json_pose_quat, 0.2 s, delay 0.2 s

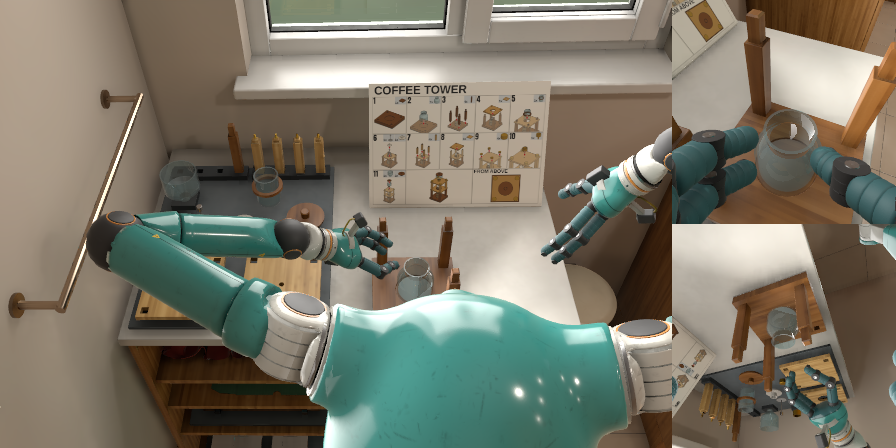R 327 -171 1134, 14 53 -84, -97 24 -1, 126, tips 0 -75 146, 12 74 147, -12 74 147. L 371 123 961, 36 -74 -56, -90 -44 0, 31, tips 0 25 145, 12 -23 146, -12 -24 147. Base. Camera -471 95 1971, 67 10 -74, 11 -99 -4
{"right": {"position": [0.327, -0.171, 1.134], "rotation": [0.226, -0.591, 0.755, 0.173], "gripper": 0.126, "thumb": [0.000, -0.075, 0.146], "index": [0.012, 0.074, 0.147], "middle": [-0.012, 0.074, 0.147]}, "left": {"position": [0.371, 0.123, 0.961], "rotation": [0.246, 0.749, -0.470, 0.397], "gripper": 0.031, "thumb": [0.000, 0.025, 0.145], "index": [0.012, -0.023, 0.146], "middle": [-0.012, -0.024, 0.147]}, "base": [0.000, 0.000, 0.000]}

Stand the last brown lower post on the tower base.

{"right": {"position": [0.328, -0.171, 1.133], "rotation": [0.226, -0.590, 0.755, 0.174]}, "left": {"position": [0.431, 0.202, 0.956], "rotation": [0.199, 0.802, -0.382, 0.413], "gripper": 0.032, "index": [0.012, -0.024, 0.146], "middle": [-0.012, -0.023, 0.146]}}
